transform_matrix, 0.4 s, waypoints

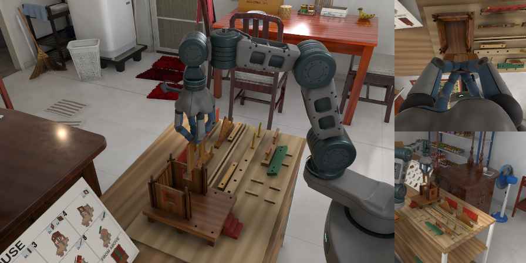R 580 55 336, 0 0 -100, -78 -62 0, 7, tips 0 -13 157, 14 0 157, 0 13 157, -13 0 157. Base. Camera 290 747 870, 31 -76 -57, -93 -37 -2
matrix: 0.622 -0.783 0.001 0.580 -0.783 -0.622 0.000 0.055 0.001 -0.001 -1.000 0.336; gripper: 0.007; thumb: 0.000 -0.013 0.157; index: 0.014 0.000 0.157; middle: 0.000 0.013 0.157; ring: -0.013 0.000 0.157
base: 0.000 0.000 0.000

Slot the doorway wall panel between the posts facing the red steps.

matrix: 0.649 -0.761 0.001 0.578 -0.761 -0.649 0.000 0.075 0.001 -0.001 -1.000 0.316; gripper: 0.000; thumb: 0.000 0.001 0.149; index: -0.006 0.000 0.145; middle: 0.000 -0.009 0.144; ring: 0.010 0.000 0.144
base: 0.000 0.000 0.001
